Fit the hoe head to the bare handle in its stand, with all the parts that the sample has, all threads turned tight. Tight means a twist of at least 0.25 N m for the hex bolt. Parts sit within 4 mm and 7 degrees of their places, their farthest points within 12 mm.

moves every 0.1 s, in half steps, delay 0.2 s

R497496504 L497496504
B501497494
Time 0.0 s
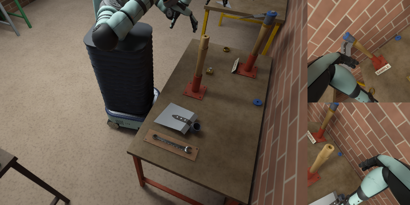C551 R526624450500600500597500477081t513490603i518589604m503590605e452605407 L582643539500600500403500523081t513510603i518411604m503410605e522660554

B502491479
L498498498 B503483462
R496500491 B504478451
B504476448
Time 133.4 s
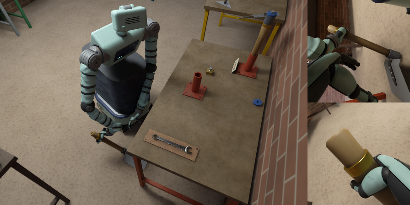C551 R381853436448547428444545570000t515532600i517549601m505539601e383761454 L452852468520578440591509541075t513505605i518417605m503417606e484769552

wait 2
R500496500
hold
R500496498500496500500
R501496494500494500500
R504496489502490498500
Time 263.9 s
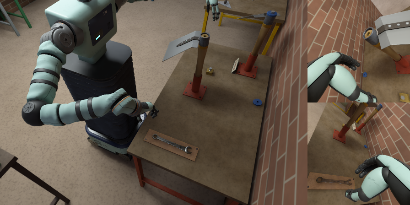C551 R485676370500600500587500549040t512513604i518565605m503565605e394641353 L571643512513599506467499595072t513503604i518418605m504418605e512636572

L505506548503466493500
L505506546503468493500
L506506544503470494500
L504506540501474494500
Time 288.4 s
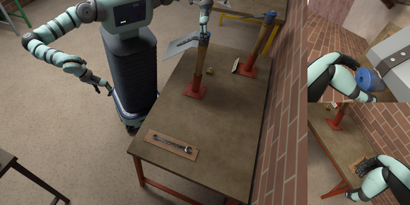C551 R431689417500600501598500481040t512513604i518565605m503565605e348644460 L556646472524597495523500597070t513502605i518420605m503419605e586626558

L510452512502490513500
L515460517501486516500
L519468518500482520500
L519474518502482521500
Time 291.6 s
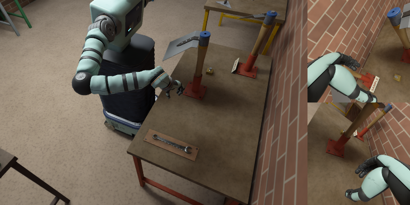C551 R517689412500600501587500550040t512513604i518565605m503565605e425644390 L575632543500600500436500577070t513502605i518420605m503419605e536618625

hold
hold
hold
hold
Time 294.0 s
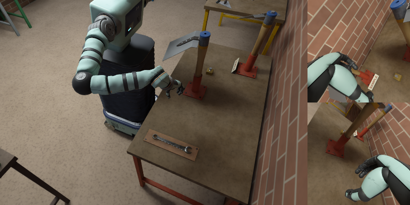C551 R517689412500600501587500550040t512513604i518565605m503565605e425644390 L577642540500600500429500571036t513495597i513430594m505463563e537620624

L510596471500474498500t500495498i500500499
L510596471498474498500t500494499i501504499m500500498
L509596473498474500500t500498500i500502500m500500499
L509596473500474500500t500498500
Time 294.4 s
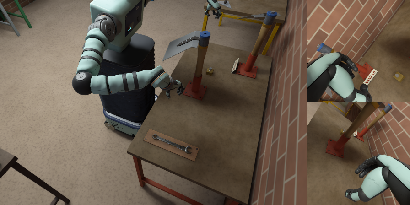C551 R517689412500600501587500550040t512513604i518565605m503565605e425644390 L580664534500600500417500555023t514485591i514436591m505463563e542629620

L509596473500474498500t500498500m500500501
L510596471500474498500i500504499m501500500
L512596472500472498500t500494498i501509497m500500498
L511596474500472500500t501500500i500501500m500501500
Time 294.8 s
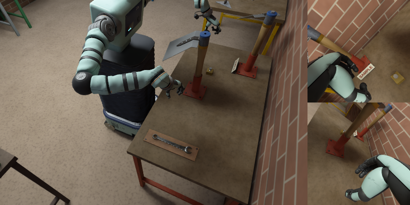C551 R517689412500600501587500550040t512513604i518565605m503565605e425644390 L582686527500600500407500537018t513482590i514440591m505463562e548642612

L511596474500474500500i499497501m500500501
L509596473500474498500t500502501i499495502
L511592474500474498500
L511588476500476500500
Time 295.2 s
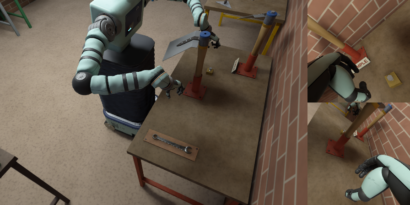C551 R517689412500600501587500550040t512513604i518565605m503565605e425644390 L585709521499600500402499517015t514481590i514442591m505464562e550657601

L508576479500480500500
L507562485500482498500
L504544489500488498500
L501526494500492500500
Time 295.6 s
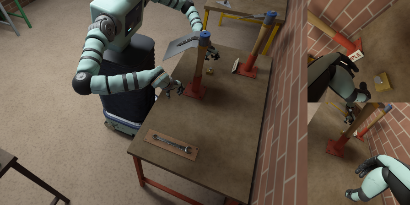C551 R517689412500600501587500550040t512513604i518565605m503565605e425644390 L587729515500600500400500498017t514481590i514440592m505463563e548673588

L500510498
hold
L500498502
hold
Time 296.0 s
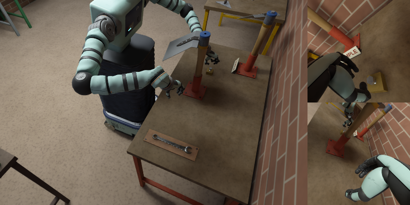C551 R517689412500600501587500550040t512513604i518565605m503565605e425644390 L588733514499600500400500495017t514481590i514440592m505463563e547675585

L500498502
L500506500498496498500
L500516500498494498500
L500524502500496500500
L500528502500496500500
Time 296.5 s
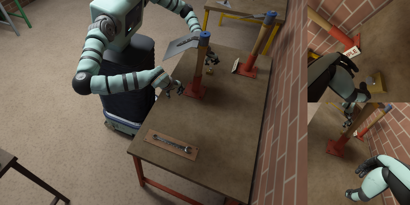C551 R517689412500600501587500550040t512513604i518565605m503565605e425644390 L588735514500600500400500493017t514481590i514440592m505463563e547676584

L500526502
L500520502
L498514502
L498508502
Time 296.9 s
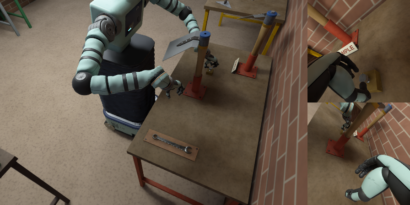C551 R517689412500600501587500550040t512513604i518565605m503565605e425644390 L588741514500600500400500491017t514481590i514440592m505463563e545679582

hold
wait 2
L500498502t501495500i501505500
hold
Li501505500
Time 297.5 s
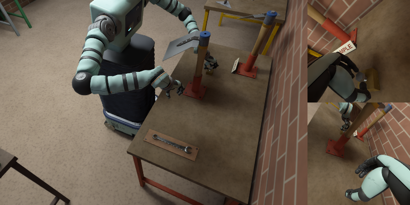C551 R517689412500600501587500550040t512513604i518565605m503565605e425644390 L588743514500600500400500491017t514481590i514440592m505463563e545679582

Li500505500
L498496502500498500500t500499500i500505500
Lt500498500i500505500
Lt500500499i501502499
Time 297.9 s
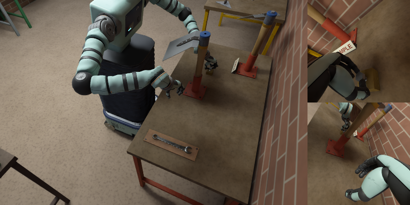C551 R517689412500600501587500550040t512513604i518565605m503565605e425644390 L588743514500600500400500491008t515476591i515447592m505463563e545680582

Lt500495497i501505496m500500498
Lt501490495i502509494m500500497
Lt501489495i502510494
Rt500498500i500503500m500503500 L500494502t501488495i502512494m500500497
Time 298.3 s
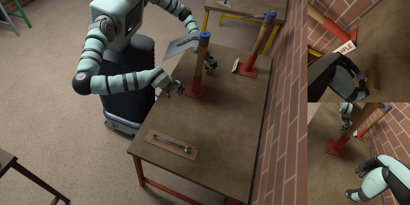C551 R517689412500600501587500550040t512513604i518565605m503565605e425644390 L588743514500600500401500490007t515476590i515449591m505463561e545680582

R505498507506502501500t500492500i500508500m500509500 L500480502e508488502
R511502514511502504500t500487500i500513500m500514500 L498460502m500500497e511482504
R519504520519504506500t500485500i500515500m500515500 L500434502e515478509
R524506525525506507500 L500416502e516470511
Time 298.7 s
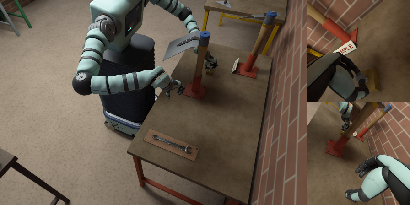C551 R518689413499600504587499549049t512509604i518570605m503571605e427646390 L588740514500600500401500490007t515475590i515449592m505463558e546677583

R527508528529508508500 L499404504500502500500m500500498e518464512
R529508530531508508500 L503396507e520460512
R528510532533508508500 L504396509e520458510
R531510530533508508500 L506394509500502500500m500500498
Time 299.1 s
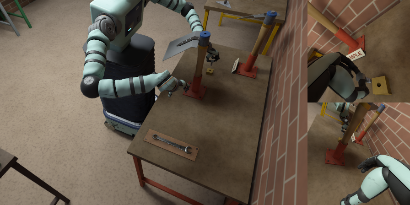C551 R523691419493597524590495544075t512496604i518583605m503583605e434652391 L588721514501600500400501491006t515475590i515449592m505463556e550670586

R531512530531508508500 L506394511
R528510532531508508500 L506396511500502500500
R528510532531508508500 L506396511
R529512530531508508500 L506396511502502500500
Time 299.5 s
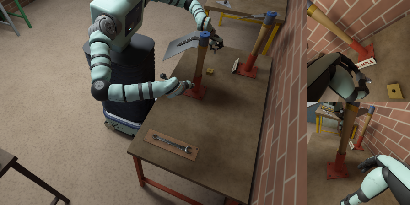C551 R529694425489589545592492538075t512496604i518583605m503583605e440658393 L590701516501600499400501492006t515475590i515449592m506463554e553662589

R529512530533508508500 L506396511502504500500
R529510530533510508500 L506396509
R528510532531510510500 L504396509500502500500
R528512532531508510500 L504394511
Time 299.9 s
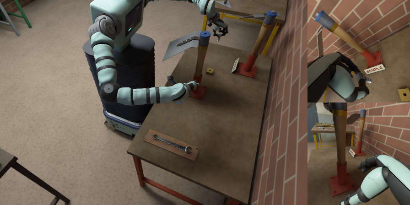C551 R537697434486571569595490529075t512496604i518583605m503583605e449668398 L591676518501600500400501494006t515475590i515449592m506463553e557646590

R528512532531508508500 L502396509500502500500
R528512532531508508500 L498398502
R528514532531508508500e530546543 L486402487500502500500
R528514532531508508500e531552551 L474408468500504500500
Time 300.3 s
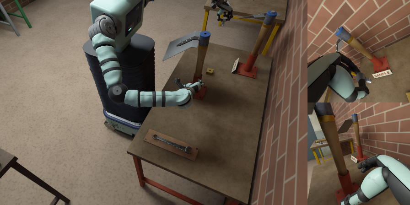C551 R543699440486554583597491522075t512496604i518583605m503583605e454673402 L592656520501600500400501496006t515475590i515449592m506463553e558635590

R528512532533510508500e528548552 L457430449
R526512534533510508500e528542552 L444454434
R526512532529508508500e528536552 L437476425500502500500e494448436
R524512531527506507500e528532552 L436490422e491454433
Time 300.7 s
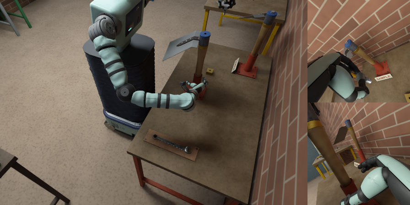C551 R551702448489527596599494513075t512496604i518583605m503583605e461686415 L586636511501600500400501498006t515475590i515449592m506463553e558616579

R521510527525506507500e525526548 L436498420498502500500e487456430
R516506521519506506500e520518543 L436502422
R511504516513504505500e516512534 L437502425
R506502513509504504500e512508523 L440500429
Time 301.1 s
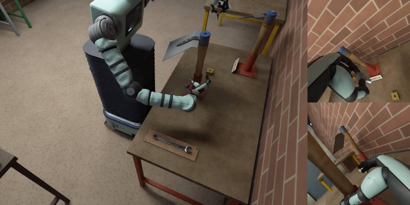C551 R556704454493506600600498507075t512496604i518583605m503583605e466692426 L572635493501600500400501499006t515475590i515449592m506463553e555606564

Re508504512 L449500439e475476438
L459500451e476476455
R500496502500500500500 L470500468
R500496502 L479498482
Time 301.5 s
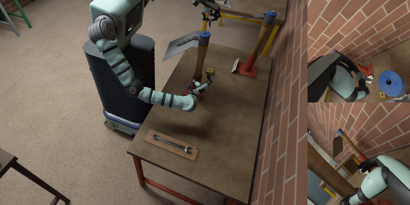C551 R558705456495500600600500505075t512496604i518583605m503583605e467693429 L561636479501600500400501499006t515475590i515449592m506463553e551601552

L489498492
hold
L499496504500502500500
L499496504
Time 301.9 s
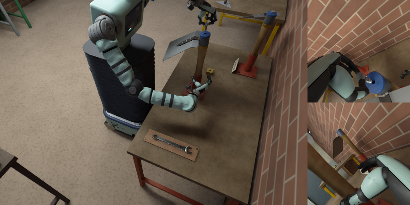C551 R558705456495500600600500505075t512496604i518583605m503583605e467693429 L557636473501600500400501499006t515475590i515449592m506463553e548599546

hold
L498498502
L500504502
L502510500498500502500
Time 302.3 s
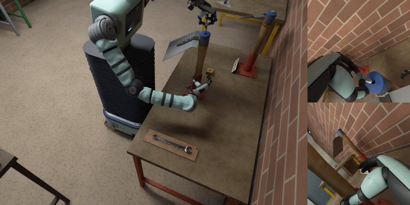C551 R558705456495500600600500505075t512496604i518583605m503583605e467693429 L557636473501600500400501500006t515475590i515449592m506463553e548599547

L502514500
L502514502
L499514504
L498514502
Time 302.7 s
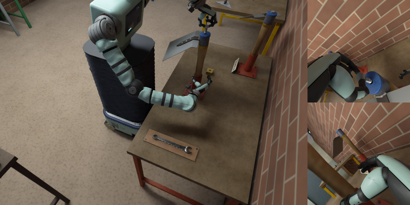C551 R558705456495500600600500505075t512496604i518583605m503583605e467693429 L557640473501600499400501500006t515475590i515449592m506463553e549601547

L498514502
L500514502
L499512504
L499510504
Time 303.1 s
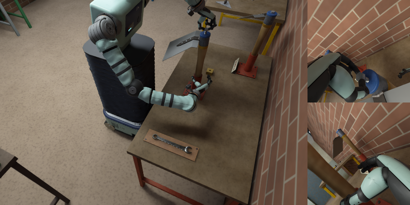C551 R558705456495500600600500505075t512496604i518583605m503583605e467693429 L557644473501600499400501500006t515475590i515449592m506463553e550603547

L500508502
L498506502
hold
hold
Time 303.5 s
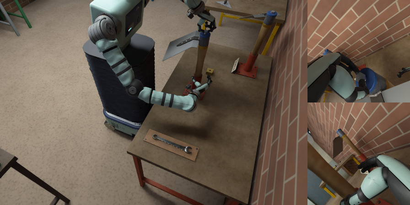C551 R558705456495500600600500505075t512496604i518583605m503583605e467693429 L557646473501600499400501500007t515475590i515449592m506463553e550605547

R499498516t500503500i500497500m500497500 L498500502500526500500e518536514
R498498532t500505500i500494500m500495500 L498500502502556500500
R496496542t500505500 L498498502502582502500e537596540
R495496544t500505500i500495500m500495500 L496498501500600500500
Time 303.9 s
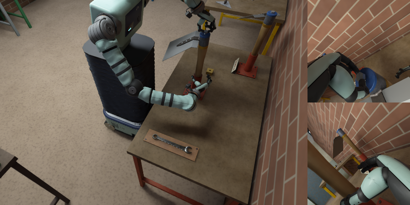C551 R558705460495500600600500505070t512498604i518580605m503581605e466694430 L557646473500600500402501520007t515475590i515449592m506463553e554611550

R495496546t500505500i500494500m500495500 L494496501500608500500
R495496546t500505500i500494500m500495500 L494496501500610500500e510602522
R495496544t500505500i500494500m500495500 L494496501498610498500
R494496544t500505500i500495500m500495500 L494496501498608498500
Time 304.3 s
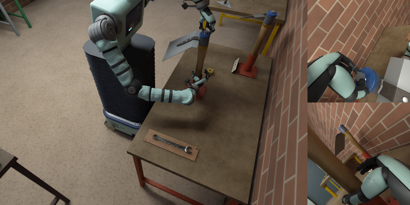C551 R558705468495500600600500505059t512503604i518574605m503575605e464697432 L557646473499600501437499578006t515474590i515448592m506463553e558628557

R493496546t500505500i500495500m500495500 L496496501500610500500e491544474
R495496544t500504500i500495500m500495500 L496496501500610500500
R495496534t500504500i500495500m500495500 L496496501500608500500
R495496524t500504500i500495500m500495500 L496496501500608500500e482478437
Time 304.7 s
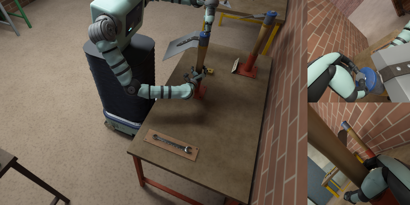C551 R557705479495500600600500505046t512510604i518567605m503569605e463700437 L557646472500600500526500596006t515474590i515448592m506463553e557643553

R497498514t500504500i500495500m500495500 L496496501498602500500
Rt500504500i500495500m500495500 L496496501498590500500
R498496502t500504500i500495500m500495500 L498496502500552498500
Rt500504500i500495500m500495500 L498496502500516498500
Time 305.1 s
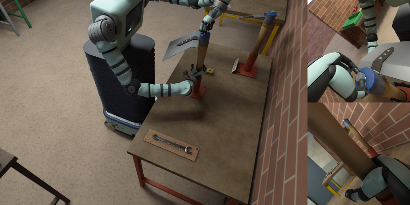C551 R557705482495500600600500505035t512514604i518561605m503563605e463701438 L557646472499600499586501550006t515474590i515448592m506463553e553635540

Rt500504500i500495500m500495500
Rt500505500i500495500m500495500
Rt500505500i500501500m500495500
Rt500505500m500495500
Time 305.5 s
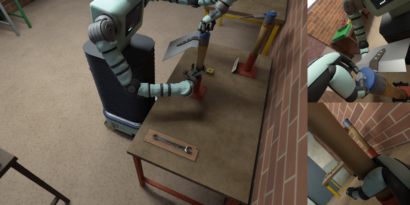C551 R557705482495500600600500505025t513519605i518555605m503557605e463701438 L557646472500600500590500544006t515474590i515448592m506463553e553634539

Rt500505500m500495500
Rt500505500m500494500
Rt500505500m500494500
Rt500505500m500494500
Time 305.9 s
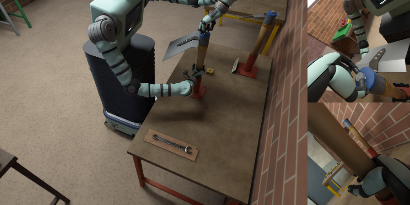C551 R557705482495500600600500505017t513524605i518557605m503550606e463701438 L557646472500600500590500544006t515474590i515449592m506463553e553634539

Rt500505500m500494500
Rt500505500m500495500
Rt500505500
Rt500502500 L500496502500498500500t500495498i501507497
